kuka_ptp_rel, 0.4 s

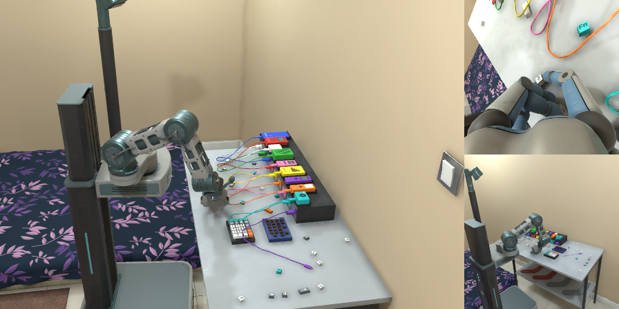R joints 103 -83 55 112 -45 21 86, 362 -49 19, 4 68 -73, -3 -73 -68, 0, tips 0 21 128, 17 0 160, 0 -19 95, -16 0 160. Torso joints 586. Base. Camera 322 -1707 1115, 6 89 -46, 100 -6 2

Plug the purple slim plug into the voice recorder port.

SET_index({index_x -1.3, index_y 0.0, index_z -0.4})
SET_ring({ring_x -4.7, ring_y 0.0, ring_z -0.6})
